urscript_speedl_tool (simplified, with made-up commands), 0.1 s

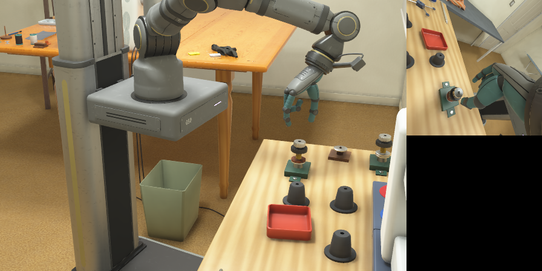R 208 420 1104, 4 100 -3, -93 2 -38, 28, tips 13 11 104, 13 68 105, 5 36 62. Base. Camera 544, 0 38 92, 100 0 0

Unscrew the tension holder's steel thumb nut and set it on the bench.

speedl(in_tool([0.000, 0.001, 0.051, -0.03, -0.05, 0.03]), a=5)
rq_move(166)
set_thumb([0.000, 0.000, 0.000])
set_index([0.000, 0.000, 0.000])
set_middle([0.000, 0.000, 0.000])
set_base([0.000, 0.000, 0.00])
